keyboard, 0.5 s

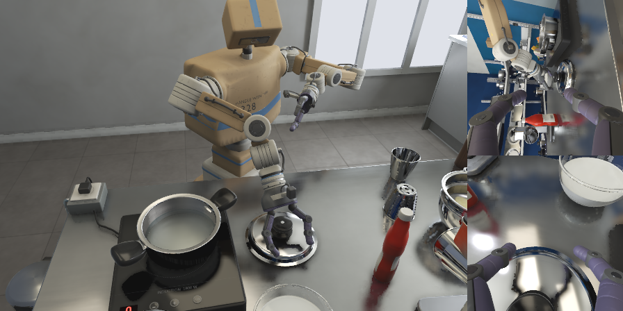R 142 660 577, 27 70 -66, -92 0 -38, 77, tips 0 -47 146, 0 47 147. L 198 537 995, -44 17 -88, -8 97 23, 50, tips 0 34 146, 0 -33 147. Camera 715, 0 56 83, 100 0 0

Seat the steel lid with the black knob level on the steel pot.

R> d4 w7
